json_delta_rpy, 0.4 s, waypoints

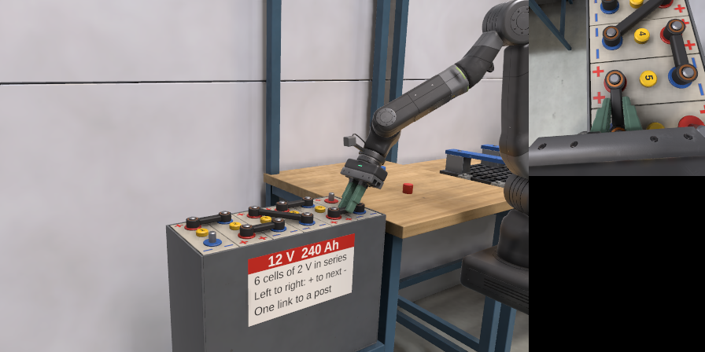R 309 423 902, 1 54 -84, 100 -2 -1, 17. Base. Camera -478 1168 1236, 82 -52 -23, -53 -85 0

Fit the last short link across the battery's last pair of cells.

{"arm": {"position": {"x": 0.2, "y": -0.2, "z": 1.5}, "rotation": {"roll": -0.1, "pitch": 0.0, "yaw": 0.0}, "grip": 0.27}, "base": {"forward": -0.1, "left": -0.2, "turn_left": 0.0}}
